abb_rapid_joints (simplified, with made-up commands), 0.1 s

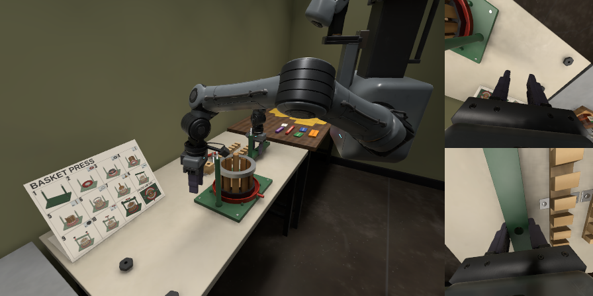R joints 100 58 -121 110 -67 -3 -109, 424 -335 49, 0 0 -100, 94 -35 0, 40. L joints 126 39 -133 89 -69 25 136, 558 327 237, 7 0 -100, 0 100 0, 36. Torso joints 347. Base. Camera 320 890 664, 23 -87 -44, -97 -24 -2
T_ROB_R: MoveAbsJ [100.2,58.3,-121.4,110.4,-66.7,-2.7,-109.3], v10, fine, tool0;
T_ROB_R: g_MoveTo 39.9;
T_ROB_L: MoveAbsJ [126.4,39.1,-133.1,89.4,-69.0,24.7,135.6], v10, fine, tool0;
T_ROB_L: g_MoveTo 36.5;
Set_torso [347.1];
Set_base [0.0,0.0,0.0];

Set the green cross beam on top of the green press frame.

T_ROB_R: MoveAbsJ [105.6,56.3,-118.4,110.7,-72.5,2.6,-106.7], v400, fine, tool0;
T_ROB_R: g_MoveTo 0.0;
T_ROB_L: MoveAbsJ [119.9,43.9,-127.9,86.1,-66.5,14.4,131.5], v300, fine, tool0;
T_ROB_L: g_MoveTo 57.7;
